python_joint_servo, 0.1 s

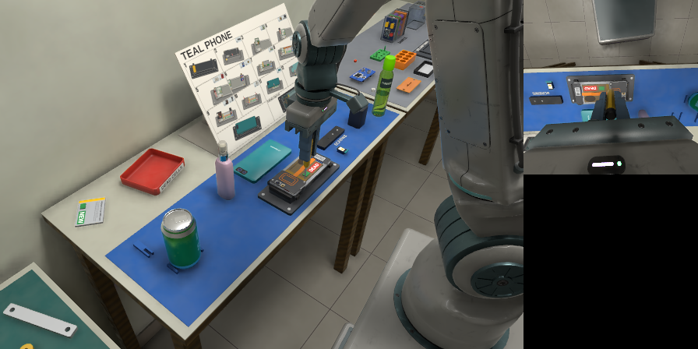R joints -25 16 -55 129 20 44 138, 389 -146 858, 0 1 -100, 4 100 1, 14. Torso joints 404. Base. Camera 120 431 1359, 41 -62 -67, -84 -55 0
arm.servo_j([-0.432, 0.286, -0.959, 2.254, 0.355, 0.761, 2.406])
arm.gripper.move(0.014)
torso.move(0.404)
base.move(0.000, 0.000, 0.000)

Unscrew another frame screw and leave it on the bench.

arm.servo_j([-0.573, 0.363, -1.136, 2.253, 0.471, 0.798, 2.828])
arm.gripper.move(0.000)
